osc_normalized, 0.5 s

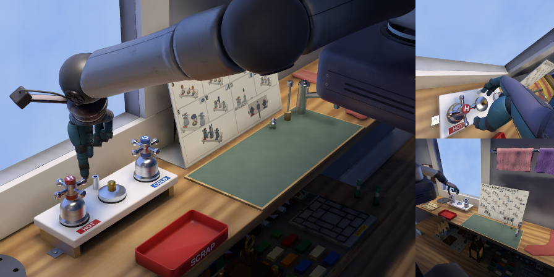R 501 347 161, 0 1 -100, 83 -56 0, 58, tips 15 9 124, 24 82 125, 6 83 125, -10 40 66, -22 39 60. Base. Camera -370 872 734, 64 -61 -47, -69 -73 1

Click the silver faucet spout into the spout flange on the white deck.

[0.067, -0.718, -0.012, 0.003, -0.002, 0.176, 0.04, 0.000, 0.004, 0.000, 0.000, -0.004, 0.001, 0.000, -0.011, 0.001, 0.000, 0.000, 0.006, 0.000, 0.000, 0.000, 0.000, 0.000, 0.000]
